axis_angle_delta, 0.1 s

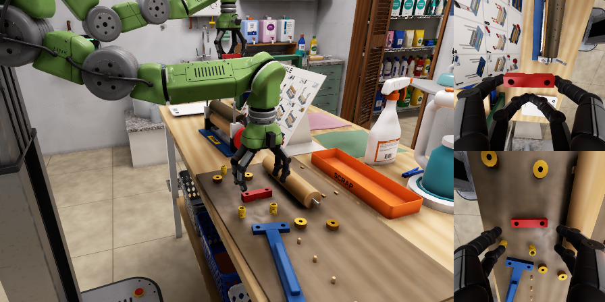R 464 -293 75, 1 0 -100, 100 -1 1, 90, tips 18 -53 147, 18 53 147, -18 53 147, -18 -52 147. L 626 288 303, 0 0 -100, -100 -3 0, 74, tips 18 44 146, 18 -46 147, -18 -5 147, -18 5 147. Base. Camera 140 -877 443, 34 85 -40, 92 -38 -1

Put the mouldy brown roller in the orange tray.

right position: 0.7 3.2 2.8; rotation: 0.03 0.03 1.00 13.5; gripper: 7.4; thumb: 0.0 1.1 0.0; index: 0.0 -1.1 0.0; middle: 0.0 -1.1 0.0; ring: 0.0 1.2 0.0
left position: 0.0 0.0 0.0; rotation: -0.97 -0.24 -0.01 0.1; gripper: 5.9; thumb: 0.0 -2.0 -0.3; index: 0.0 3.0 -0.5; middle: 0.0 2.8 -1.7; ring: 0.0 -2.8 -1.6
base: 0.0 0.0 0.0
